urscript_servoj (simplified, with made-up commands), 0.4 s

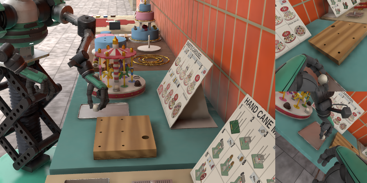R joints 91 91 -98 116 96 -43 -19, 439 -319 79, 0 0 -100, 77 63 0, 40, tips 15 19 124, 24 74 125, 6 74 125, -10 41 66, -21 39 59. L joints 83 -5 -99 58 45 -54 98, 598 -170 13, 5 -33 -94, -99 -16 1, 23, tips 15 -29 125, 24 -67 125, 6 -67 126, -10 -41 62, -21 -39 56. Torso joints 261. Base. Camera 1356 -1191 573, -44 82 -37, 88 48 -1
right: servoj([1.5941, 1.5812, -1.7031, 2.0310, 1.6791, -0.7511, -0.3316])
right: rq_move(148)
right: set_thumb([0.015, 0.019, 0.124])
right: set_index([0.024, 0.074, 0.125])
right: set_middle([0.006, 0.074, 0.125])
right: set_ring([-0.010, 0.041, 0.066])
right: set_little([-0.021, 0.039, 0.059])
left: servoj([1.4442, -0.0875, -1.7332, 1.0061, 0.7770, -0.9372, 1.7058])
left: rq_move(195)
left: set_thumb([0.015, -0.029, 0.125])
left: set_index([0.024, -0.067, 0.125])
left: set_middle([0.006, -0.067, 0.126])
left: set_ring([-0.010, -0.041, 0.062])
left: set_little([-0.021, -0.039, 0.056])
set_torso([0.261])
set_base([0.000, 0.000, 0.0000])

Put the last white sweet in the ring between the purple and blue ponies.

right: servoj([1.5926, 1.5795, -1.7047, 2.0298, 1.6775, -0.7489, -0.3310])
left: servoj([1.5378, 0.1147, -1.5643, 1.2363, 0.9070, -1.0079, 1.4276])
left: rq_move(234)
left: set_thumb([0.015, -0.035, 0.123])
left: set_index([0.024, -0.065, 0.125])
left: set_middle([0.006, -0.063, 0.125])
left: set_little([-0.021, -0.039, 0.057])
set_torso([0.262])
set_base([0.000, 0.000, 0.0001])
